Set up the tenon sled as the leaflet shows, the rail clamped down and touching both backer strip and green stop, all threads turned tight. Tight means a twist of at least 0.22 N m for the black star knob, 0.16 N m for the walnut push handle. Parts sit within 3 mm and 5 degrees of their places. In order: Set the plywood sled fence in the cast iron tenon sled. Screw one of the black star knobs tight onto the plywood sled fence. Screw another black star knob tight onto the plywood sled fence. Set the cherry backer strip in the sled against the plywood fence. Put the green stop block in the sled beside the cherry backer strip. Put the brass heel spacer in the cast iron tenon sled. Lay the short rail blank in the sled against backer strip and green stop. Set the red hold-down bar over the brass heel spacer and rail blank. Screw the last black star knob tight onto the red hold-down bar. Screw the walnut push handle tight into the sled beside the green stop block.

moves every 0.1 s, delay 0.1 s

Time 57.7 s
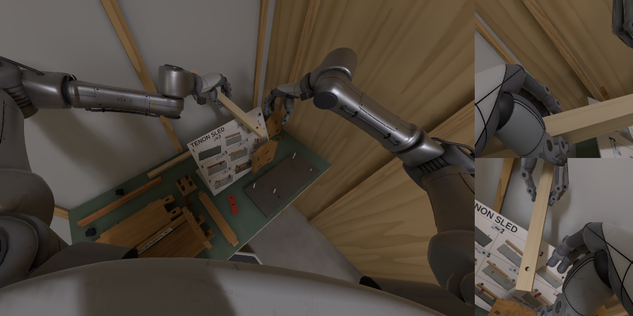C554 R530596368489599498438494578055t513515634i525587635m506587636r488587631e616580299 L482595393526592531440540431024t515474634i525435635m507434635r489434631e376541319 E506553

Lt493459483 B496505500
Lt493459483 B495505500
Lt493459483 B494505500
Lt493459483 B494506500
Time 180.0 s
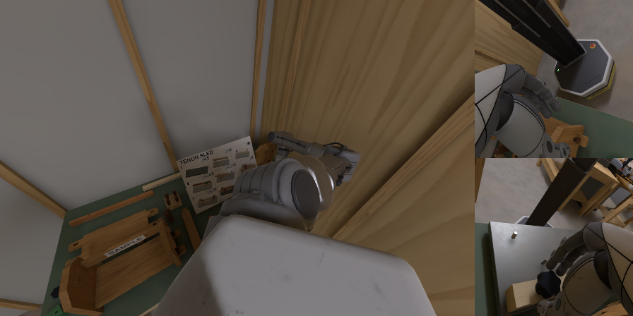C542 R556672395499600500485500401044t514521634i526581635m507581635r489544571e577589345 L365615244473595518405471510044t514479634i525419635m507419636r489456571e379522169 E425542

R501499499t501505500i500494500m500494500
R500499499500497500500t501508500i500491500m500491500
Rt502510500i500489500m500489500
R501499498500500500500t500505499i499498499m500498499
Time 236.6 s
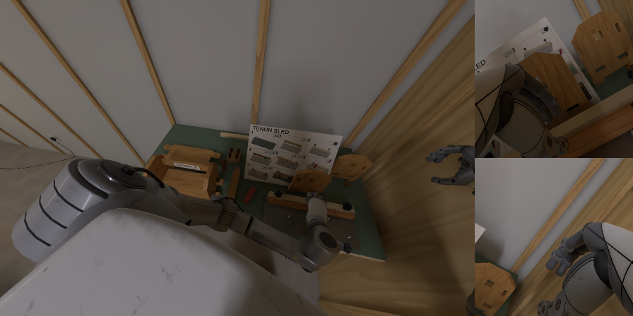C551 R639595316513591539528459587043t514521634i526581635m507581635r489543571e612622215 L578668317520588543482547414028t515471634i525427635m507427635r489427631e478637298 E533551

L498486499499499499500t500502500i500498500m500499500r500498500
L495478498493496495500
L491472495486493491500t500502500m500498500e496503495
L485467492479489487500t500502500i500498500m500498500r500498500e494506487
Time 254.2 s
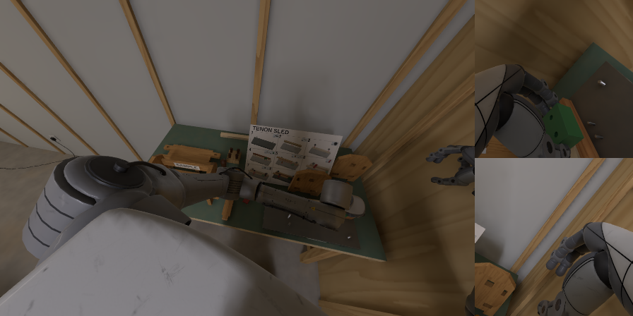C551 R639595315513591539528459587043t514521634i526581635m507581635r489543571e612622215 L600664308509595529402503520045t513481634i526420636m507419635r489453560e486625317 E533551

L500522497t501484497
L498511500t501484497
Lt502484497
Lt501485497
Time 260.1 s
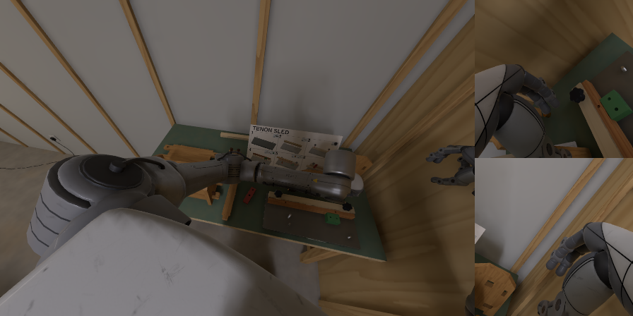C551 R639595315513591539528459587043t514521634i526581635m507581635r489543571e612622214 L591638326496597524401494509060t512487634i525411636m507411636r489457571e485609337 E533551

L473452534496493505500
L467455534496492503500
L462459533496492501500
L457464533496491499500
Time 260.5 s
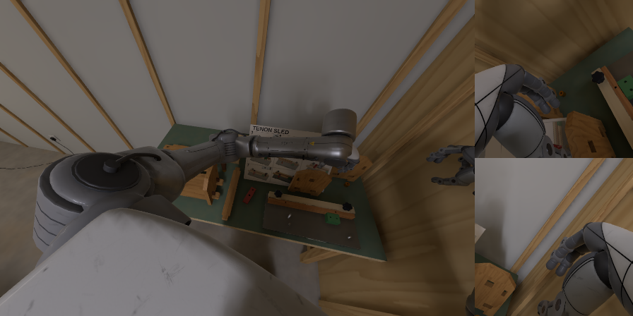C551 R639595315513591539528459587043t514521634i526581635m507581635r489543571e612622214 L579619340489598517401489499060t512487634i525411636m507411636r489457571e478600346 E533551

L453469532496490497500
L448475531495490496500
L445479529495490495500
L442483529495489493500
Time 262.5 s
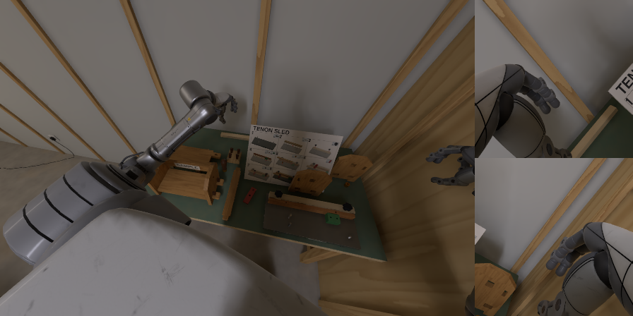C551 R639595315513591539528459587043t514521634i526581635m507581635r489543571e613622214 L484614404515596524450529418060t512487634i525411636m507411636r489457571e406619322 E533551

L497512506505494500500
L499505503503497500500
hold
hold
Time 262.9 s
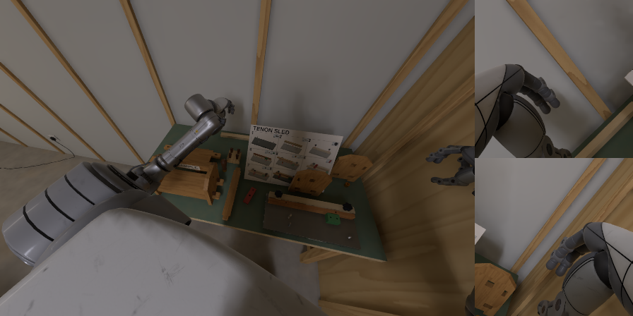C551 R639595315513591539528459587043t514521634i526581635m507581635r489543571e612622214 L482620408512594533459535416060t512487634i525411636m507411636r489457571e409624317 E533551

hold
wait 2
L501499498
hold
hold
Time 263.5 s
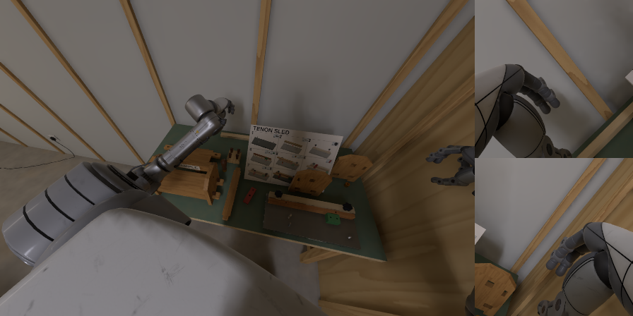C551 R639595315513591539528459587043t514521634i526581635m507581635r489543571e612622214 L483620408512593533458535416060t512487634i525411636m507411636r489457571e409624317 E533551

hold
R499500500
R498503503500501503500e502499503
R495509510499503507500e503497505
R491516517498505511500e503496508
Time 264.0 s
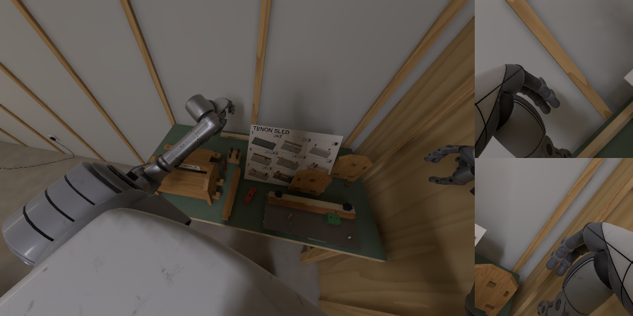C551 R638597318509592538531462587043t514521634i526581635m507581635r489543571e613621215 L483620408512593533458535416060t512487634i525411636m507411636r489457571e409624318 E533551

R488523524497508514500e503495511
R485530529496511517500e503494514 L500499499
R483537533495513520500e504493516
R482543534494516521500e504492518
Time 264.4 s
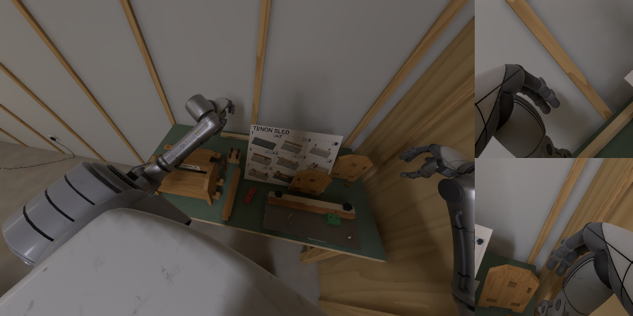C551 R632608328494594533549474584043t514521634i526581635m507581635r489543571e614620219 L483620408512593533458535416060t512487634i525411636m507411636r489457571e409624317 E533551

R483548532493520520500e504491518
R485551529493523517500e504490518
R488555525494526515500e505489518
R494555519495527512500e504489517
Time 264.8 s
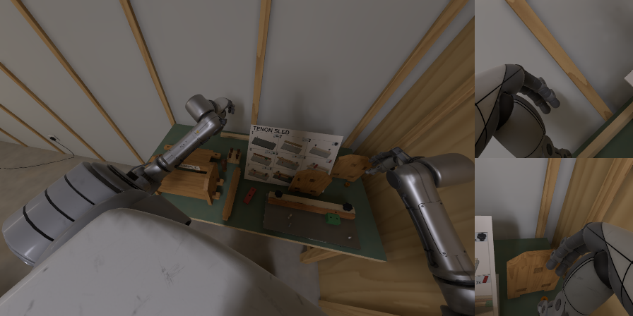C551 R625629341476593528575500566043t514521634i526581635m507581635r489543571e616616226 L483620408512593533458535416060t512487634i525411636m507411636r489457571e409624317 E533551

R500553513496528508500e504489517
R506549508498527505500e504489516
R511544504499525502500e503489515
R514536500501523500500e503490514
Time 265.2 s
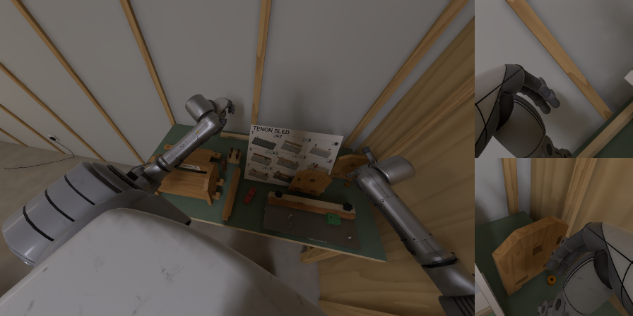C551 R627654348479592533596513527043t514521634i526581635m507581635r489543571e618610234 L483620408512593533458535416060t512487634i525411636m507411636r489457571e409624317 E533551

R515528498502520498500e502492512
R515521497502516498500e501493510
R513514497502512498500e501494508
R509509496501507498500e501496506
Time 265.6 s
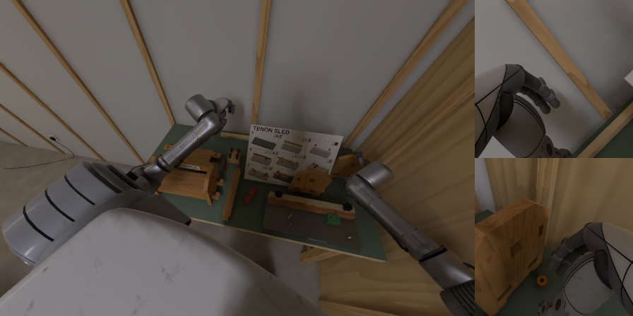C551 R633664348489591539599510505043t514521634i526581635m507581635r489543571e619608237 L483620408512593533458535416060t512487634i525411636m507411636r489457571e409624317 E533551

R505504497501503499500e500498504
hold
hold
hold
hold
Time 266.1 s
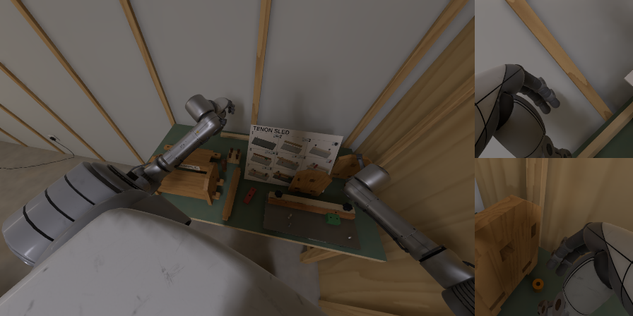C551 R635665347492591541600509500043t514521634i526581635m507581635r489543571e619607238 L483620408512593533458535416060t512487634i525411636m507411636r489457571e409624317 E533551

hold
hold
R501499498
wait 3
R503502500t500501500i500499500m500499500
R506506500t500507499i499496499m500497499r500500499
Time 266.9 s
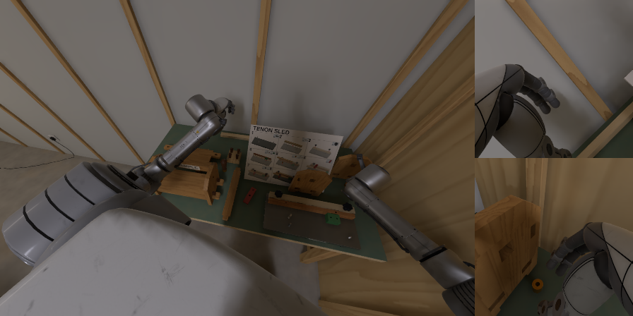C551 R635666347492591541600509500043t514521634i526581635m507581635r489543571e619607238 L483620408512593533458535416060t512487634i525411636m507411636r489457571e409624317 E533551

R510511501500501500500t500502500i500498500m500498500r501500500
R512515501t500508499i499495499m500496499r500500499
R512516502t500498501i500500501m500500501r500500501
R510517502500500499500t500499500
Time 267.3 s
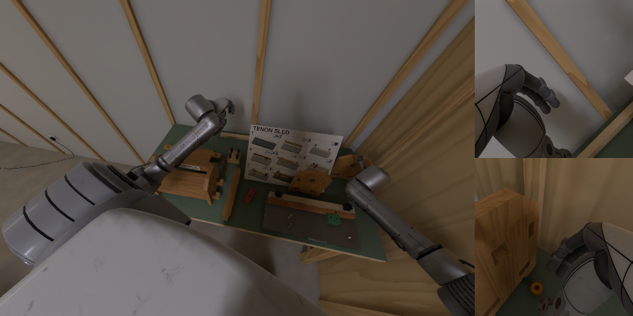C551 R639671348492591540600509500034t515527633i525577635m507577635r489543571e617608240 L483620408512593533458535416060t512487634i525411636m507411636r489457571e409624317 E533551

R507516503t500506499i500497500m500496500r500500499
R504514504t500501500i500498500m500499500r501500500
R502511504t500502500i500497499m500498499r500500499
R499509503t499497501i501500500m500500501r500500501
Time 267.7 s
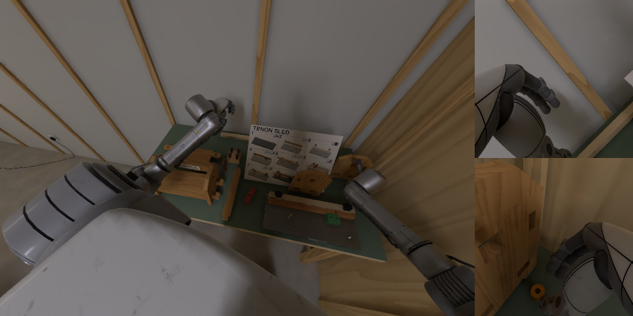C551 R642678350492591540600509500031t515528633i525575635m507576635r490543571e614610243 L483620408512593533458535416060t512487634i525411636m507411636r489457571e409624317 E533551

Rm500499500
R500501499i500501500
hold
hold
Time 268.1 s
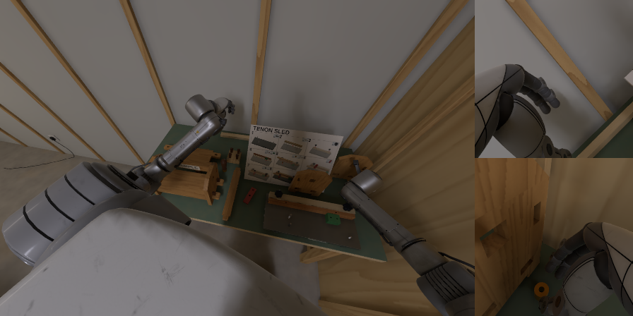C551 R642680351493591540600508499033t515526634i526575635m507575635r489543571e613611244 L483620408512593533458535416060t512487634i525411636m507411636r489457571e409624317 E533551

R499502500
R499505502e497499508
R499508503e495499510
R500509503
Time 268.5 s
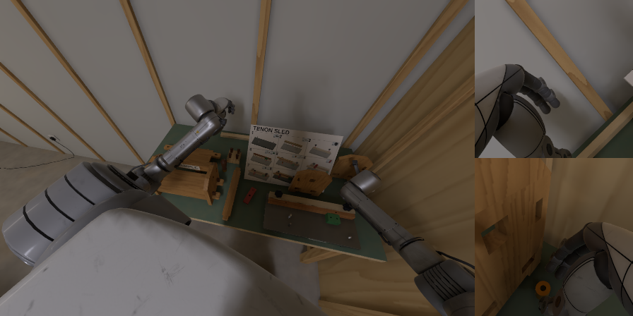C551 R642682352493591540600508500033t515526634i525575635m507575635r489543571e612610246 L483620408512593533458535416060t512487634i525411636m507411636r489457571e409624317 E533551

R499508503
R499506502
R499503501
hold
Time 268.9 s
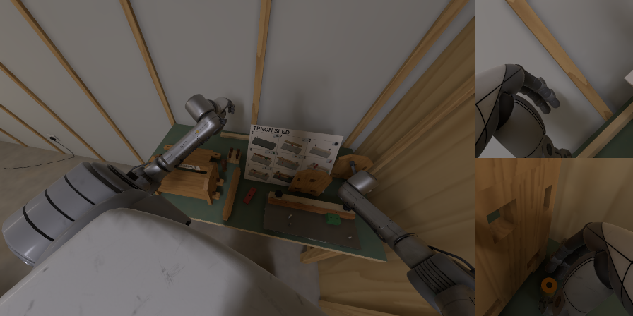C551 R642685354492591540600508500033t515526634i525575635m507575635r489543571e609611248 L483620408512593533458535416060t512487634i525411636m507411636r489457571e409624317 E533551

Rm500501501
hold
Rt500502500m500500501
Rt501505500i500496500m500496500
Rm500495500
Rt501505500m500495500
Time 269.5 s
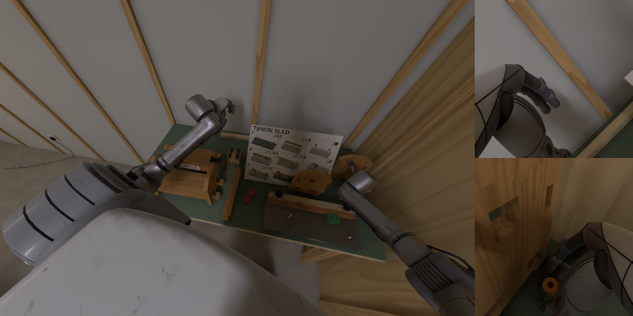C551 R642685354493591540600508499030t515528634i525575635m507574635r489543571e609611249 L483620408512593533458535416060t512487634i525411636m507411636r489457571e409624317 E533551

Rt501504500i500496500m500495500
Rt501504500i500496500m500495500
Rt501504500i500496500m500495500
Rt500499500i500496500m499500500
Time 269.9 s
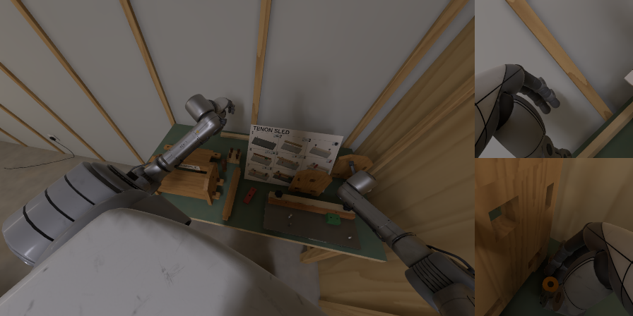C551 R642686354493591540600508499018t516533634i525569635m507567635r489543571e609611248 L483620408512593533458535416060t512487634i525411636m507411636r489457571e409624317 E533551

Ri500496500m500501500
Ri500496501
Ri500495500
Rt500505499i500499499m500498499r500500499
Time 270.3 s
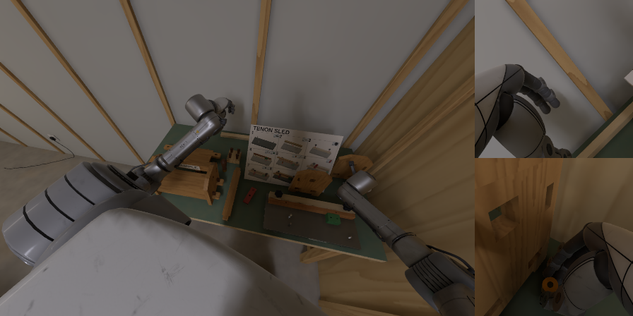C551 R642686354493591540600508499018t515532634i526565636m507567635r489543571e609611248 L483620408512593533458535416060t512487634i525411636m507411636r489457571e409624317 E533551

Rt501509498i499499498m500497499r500500497
Rt501510498i499499499m500496499
Rt500507498m500497499r500500497
Rt500506498i500497499m500496498r500500497
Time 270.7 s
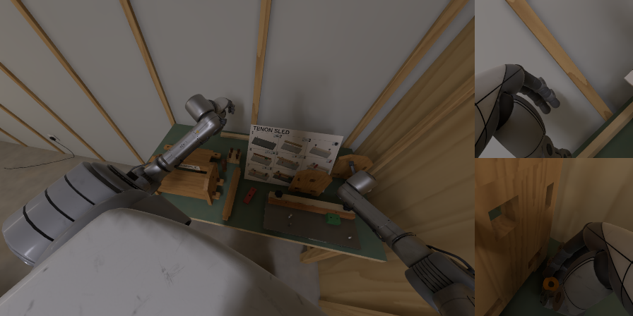C551 R642686354493591540600508499015t516535634i525565635m507567635r489544569e609611248 L483620408512593533458535416060t512487634i525411636m507411636r489457571e409624317 E533551

Rt500506499r500500497
R500499498t500506499r500500497
R500495497t500507498m499496499r500501497
R501490495t500507498r500501497
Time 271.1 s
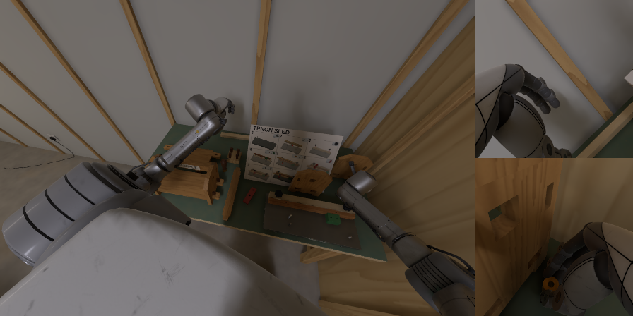C551 R642686353493591540600508499015t516534634i526564635m507566635r489544565e610611248 L483620408512593533458535416060t512487634i525411636m507411636r489457571e409624317 E533551

R501486493t500507498r500501497
R500484492t500506499r500501498
R500482492t500506498
R498481493500500501500t500506498r500501499
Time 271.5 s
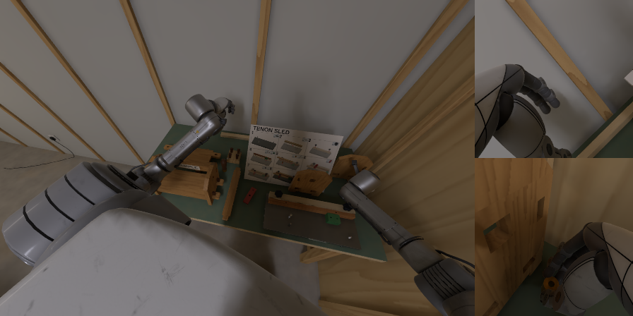C551 R642680351493591540600508499014t516535634i526565635m506566635r489545562e614610243 L483620408512593533458535416060t512487634i525411636m507411636r489457571e409624317 E533551

R496478494t500507498
R493474494t500508498i499496499m500495498r500501499e511491494
R492472495t500510498e511490495
R491473495t499509498e509491497
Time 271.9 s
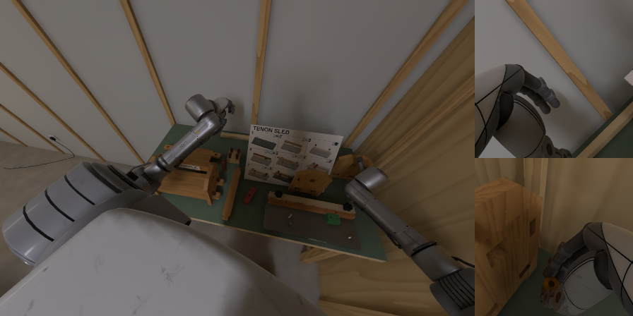C551 R640670349492591541600509499014t516535634i526564635m506566635r489546561e618607240 L483620408512593533458535416060t512487634i525411636m507411636r489457571e409624317 E533551

R493479496t499510498m500494498
R495486498t499510497i499495499
R497493499t499508498i499496499m500495498
Rt499506498i499497499m500496498
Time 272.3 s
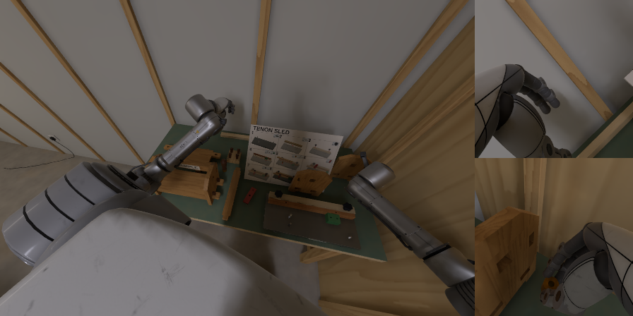C551 R637663348492591541600509499014t516535634i526565635m506566635r489546561e620605239 L483620408512593533458535416060t512487634i525411636m507411636r489457571e409624317 E533551

Rt499506498
Rt498506498
Rt498507498
Rt498507498e489513500
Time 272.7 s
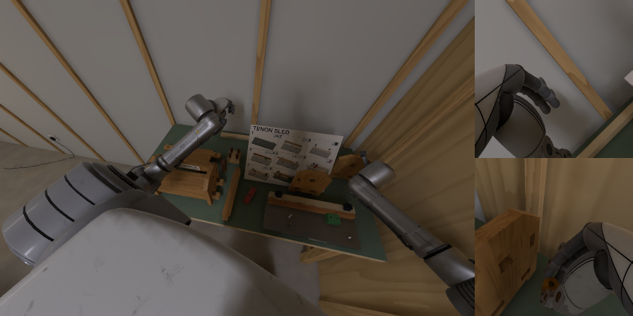C551 R637662348492591540600509499014t516534634i525564635m506565635r489546561e620605239 L483620408512593533458535416060t512487634i525411636m507411636r489457571e409624317 E533551

R500498499t498507498e477527500
Rt498508498e471531501
Rt498509497i500497499m500496498e468530503
Rt498510497m500495498e466528506
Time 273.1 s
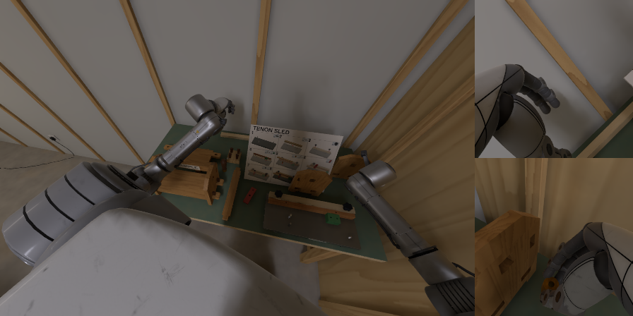C551 R637662348491591540600509500014t516534634i525564635m506565635r489546561e613614238 L483620408512593533458535416060t512487634i525411636m507411636r489457571e409624317 E533551

Rt498510497i500496499e464525508
Rt498510497m500494498e463522510
Rt498510497i499496499e463518512
Rt498510498e474511509
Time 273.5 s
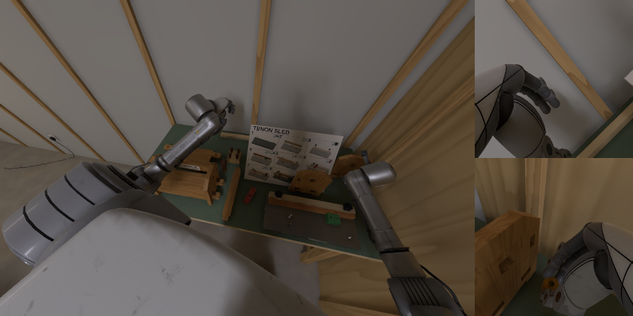C551 R637662348491591540600510500013t516535634i526564635m506565635r489546561e595626241 L483620408512593533458535416060t512487634i525411636m507411636r489457571e409624317 E533551

R499500499t498509498
Rt497508498i499497499m500495498
Rt497506498m500496498
Rt497506498i500498499
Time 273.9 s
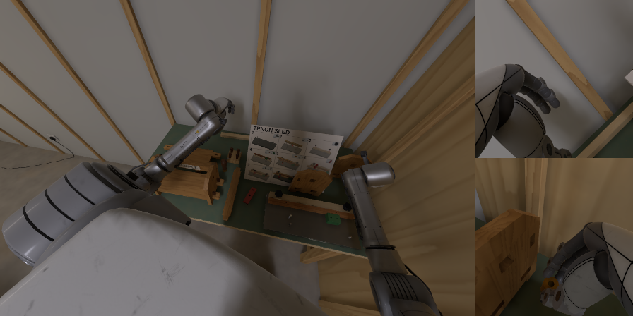C551 R637662348492591540600509500014t516535634i526565635m507565635r489546561e592628242 L483620408512593533458535416060t512487634i525411636m507411636r489457571e410624317 E533551

R499498498t497507498
R495497494t497507498
R490494489500499500500t497507498
R481490481499499499500t497507498i499498500
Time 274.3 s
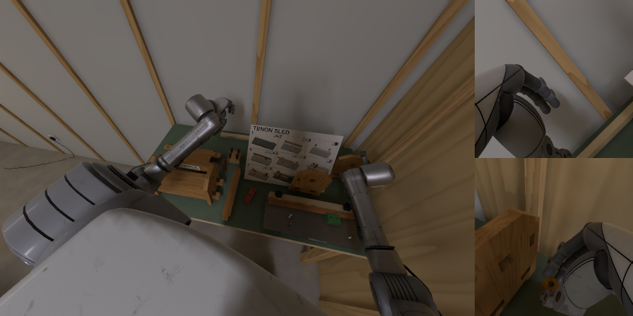C552 R636662346492591540600509500014t516535634i526564635m507565635r489546561e591629240 L483620408512594533458535416060t512487634i525411636m507411636r489457571e409624317 E533551

R472486474498498499500t497508498
R463484467497498500500t497509497i499497499m500495498
R457483462497498500500t497510497i499496499e486515475
R452488462497498499500t497510497m500494498e483515475
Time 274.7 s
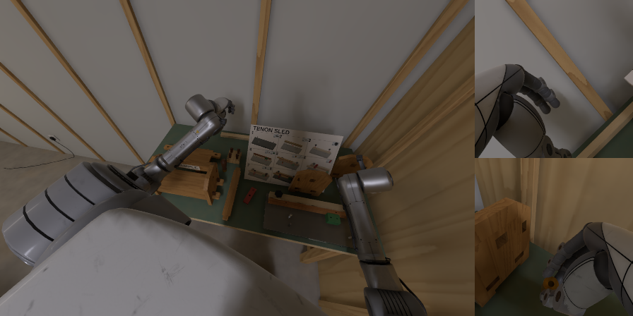C551 R623656335492592538600508502014t516535634i526565635m507566635r489546561e586636230 L483620408512593533458535416060t512487634i525411636m507411636r489457571e409624317 E533551

R449494464497498499500t497510497e479515477
R446502467497498500500t497510497e474515478
R446509470497499500500t496510497e471514479
R445515474t496510497m500494497e469513480
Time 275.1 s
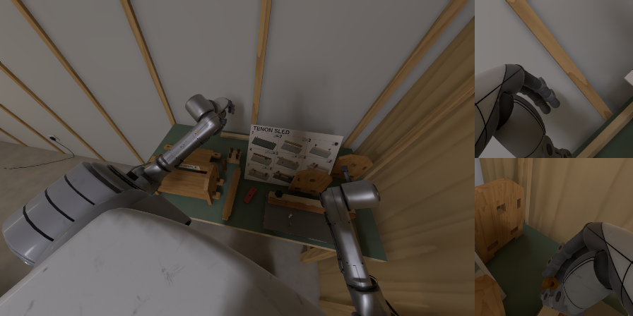C551 R601655320493594535600506504014t516535634i525565635m507565635r489546561e575642219 L483620408512593533458535416060t512487634i525411636m507411636r489457571e410624317 E533551

R444519476498500500500t496510497e468511479
R444520477t496510497e467509480
R443519477499499499500t496510497e468507480
R442511478498497499500t496510497e470506483
